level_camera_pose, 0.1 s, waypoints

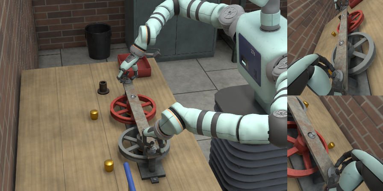R -60 873 1486, 0 100 1, -86 1 -51, 17, tips 13 19 90, 15 60 91, 5 37 61. L 31 873 1050, 1 100 -1, 76 -1 -65, 16, tips 14 -20 90, 14 -60 92, 6 -36 61. Base. Camera 970, 0 53 85, 100 0 0
R485718621500600501414501449017t500500500i500500500m500500500 L508718513501600499576499435016t500500500i500500500m500500500 B500500500

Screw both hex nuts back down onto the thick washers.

R485718622500600501477501403017m500500501 L508718513501600501600499509016m500500501
